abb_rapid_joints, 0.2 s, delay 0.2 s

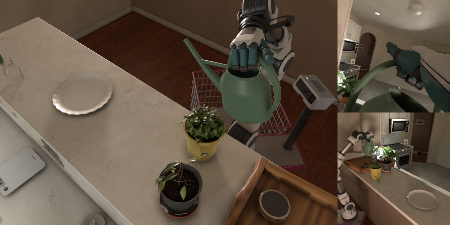R joints 50 -17 -2 63 32 59 -2, 583 -296 425, 72 -8 -69, 54 -56 63, 0, tips 65 95 79, 23 46 60, 5 45 55, -12 44 54. Camera 1027 -514 840, -66 4 -75, 7 100 0
MoveAbsJ [50.0,-16.8,-1.6,62.6,31.9,59.4,-1.7], vmax, fine, tool0;
g_MoveTo 0.0;
Set_thumb [64.9,95.3,79.2];
Set_index [22.7,45.6,59.5];
Set_middle [5.0,45.3,55.3];
Set_ring [-12.3,43.8,54.0];

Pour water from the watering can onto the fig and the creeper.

MoveAbsJ [41.9,-22.7,0.2,76.3,39.7,54.4,-5.4], vmax, fine, tool0;
Set_thumb [64.8,95.3,79.3];
Set_index [23.3,47.1,57.9];
Set_middle [4.9,47.0,53.9];
Set_ring [-12.9,45.1,52.8];
